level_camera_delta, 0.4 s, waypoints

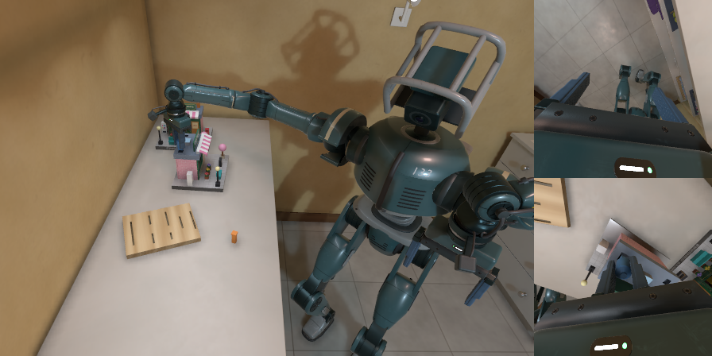R -280 669 1066, 0 100 0, -71 0 70, 25. L 371 514 391, 0 100 0, -73 0 68, 110. Base. Camera 1624, 5 60 80, 100 -7 0

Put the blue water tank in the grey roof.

R500503500500500500495 L500500500 B500500500
